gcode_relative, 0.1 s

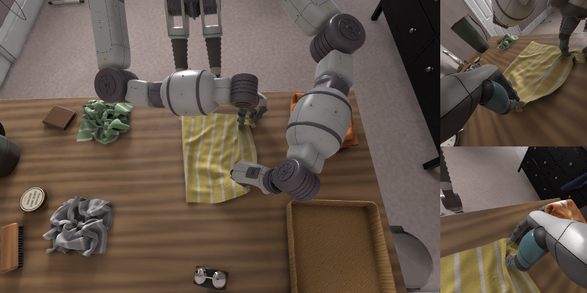R 508 252 808, 17 -21 -96, -62 74 -27, 41, tips 22 27 153, 30 89 154, 6 89 155. L 774 236 854, -2 -2 -100, 33 94 -2, 0, tips 21 -48 154, 30 -63 154, 11 -63 156. Base. Camera 1000 196 1641, -41 -6 -91, -1 100 -6

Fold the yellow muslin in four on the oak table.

T1 G91 G1 X-0.7 Y1.7 Z0.2 A0.0 B0.0 C0.0 S43.2
T2 G91 G1 X0.4 Y1.4 Z-0.1
